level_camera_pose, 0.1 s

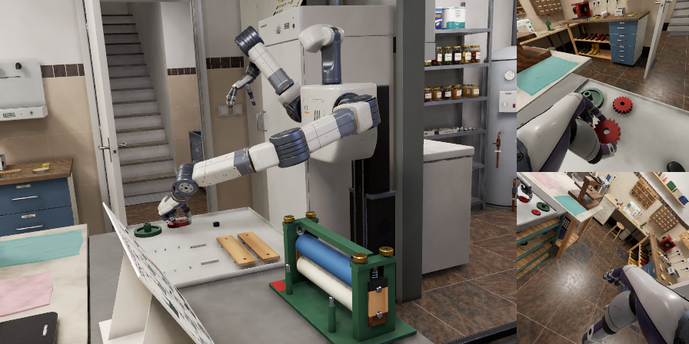R -83 122 2204, 0 100 0, -93 0 -36, 96, tips 15 -12 123, 21 106 124, 4 106 125, -13 107 122, -28 104 102. L -289 450 1458, 17 89 43, 94 -2 -33, 27, tips 15 -15 124, 15 -70 125, 6 -44 63, -10 -41 57, -22 -41 52. Base. Camera 501, -1 20 98, 100 6 0
R479530801500600500407500464096t500500500i500500500m500500500r500500500l500500500 L428613614517589543594498467027t500500500i500500500m500500500r500500500l500500500 B500500500

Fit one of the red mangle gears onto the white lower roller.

R480530801500600500407500464096 L440606603518596523595489472012t501482497i502517496r499499499
